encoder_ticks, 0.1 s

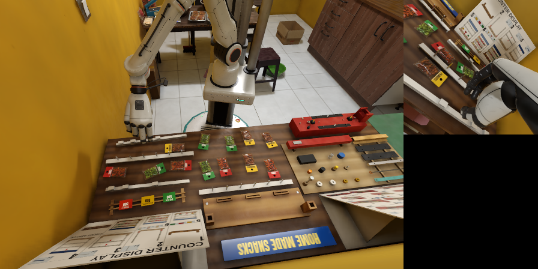R joints 46 19 114 -108 -43 75, 538 -317 77, 9 -14 -99, 94 34 4, 27, tips 21 43 177, 34 91 178, 9 91 178, -14 57 94, -30 55 85. Torso joints 473. Base. Camera 999 11 743, -60 -9 -79, -16 99 1
2571,2269,3340,815,1556,2906,27,21,43,177,34,91,178,9,91,178,-14,57,94,-30,55,85,473,0,0,2048

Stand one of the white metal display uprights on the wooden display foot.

2593,2312,3289,769,1479,3017,27,21,43,177,34,91,178,9,90,178,-14,57,94,-29,55,85,473,0,0,2048
